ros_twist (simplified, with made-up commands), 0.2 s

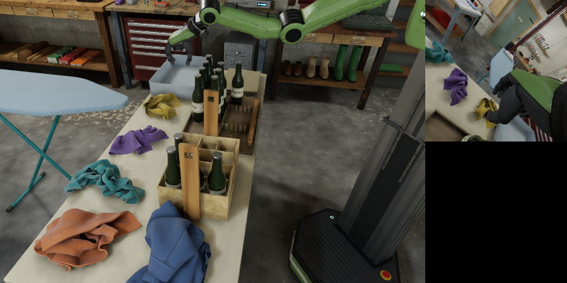R 655 -518 347, -6 -21 -98, 84 -53 6, 41, tips 15 19 124, 23 75 125, 7 75 125, -10 40 66. Base. Camera 965 482 773, -32 -72 -61, -92 40 1

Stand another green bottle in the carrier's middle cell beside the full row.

twist: {linear: {x: -0.014, y: -0.012, z: -0.013}, angular: {x: 0.03, y: 0.00, z: -0.04}}
gripper: {position: 0.041}
thumb: {thumb_x: 0.000, thumb_y: 0.000, thumb_z: 0.000}
index: {index_x: 0.000, index_y: 0.000, index_z: 0.000}
middle: {middle_x: 0.000, middle_y: 0.000, middle_z: 0.000}
ring: {ring_x: 0.000, ring_y: 0.000, ring_z: 0.000}
cmd_vel: {linear: {x: 0.000, y: 0.000}, angular: {z: 0.00}}
